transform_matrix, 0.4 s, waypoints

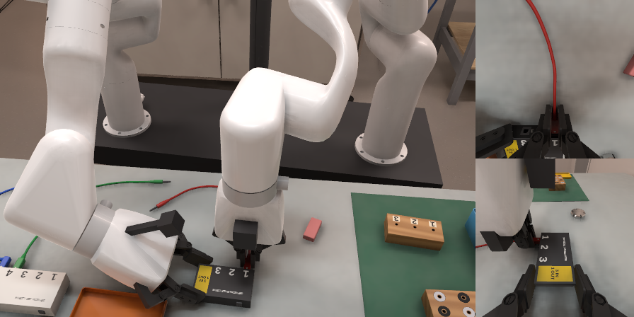R 572 -14 28, -2 85 -53, 100 3 0, 54. L 514 64 29, 0 0 -100, -3 100 0, 9. Camera 933 119 620, -73 -12 -68, -17 99 0
right matrix: -0.018 1.000 -0.023 0.572 0.526 0.029 0.850 -0.014 0.850 0.003 -0.527 0.028; gripper: 0.054
left matrix: -1.000 -0.026 -0.002 0.514 -0.026 1.000 0.002 0.064 0.002 0.003 -1.000 0.029; gripper: 0.009

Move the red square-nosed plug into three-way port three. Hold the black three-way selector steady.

right matrix: -0.008 1.000 -0.008 0.574 0.526 0.011 0.850 -0.015 0.850 0.002 -0.526 0.029; gripper: 0.045
left matrix: -1.000 -0.026 -0.011 0.501 -0.026 1.000 0.001 0.063 0.010 0.001 -1.000 0.028; gripper: 0.000
